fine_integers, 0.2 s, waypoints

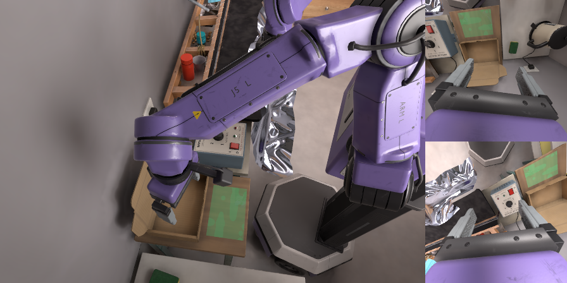R 358 6 380, 0 0 -100, 0 100 0, 94. L 414 416 383, 0 0 -100, 0 100 0, 94. Camera 266 564 882, 24 -50 -83, -91 -42 -2
35816,586,38019,-13,31411,1,9400,41421,41590,38297,3,31411,-10,9400

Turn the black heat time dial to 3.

37332,1297,35360,-1518,31375,0,5800,40925,39651,35584,-475,31408,-11,5400
